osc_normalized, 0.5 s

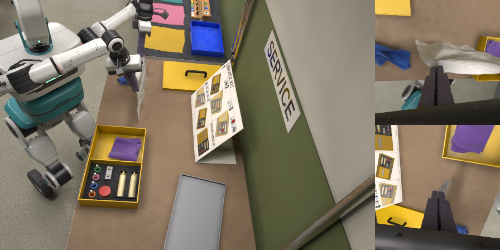R 417 190 258, 12 29 -95, -74 -61 -28, 2. L 289 333 284, 4 -17 -99, 79 -59 13, 2. Base. Camera 1078 -420 1131, -34 54 -77, 75 65 13

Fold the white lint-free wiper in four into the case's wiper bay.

[0.000, 0.000, 0.000, 0.000, 0.000, 0.000, 1.00, 0.000, 0.000, 0.000, 0.000, 0.000, 0.000, 1.00, 0.000, 0.000, 0.000]
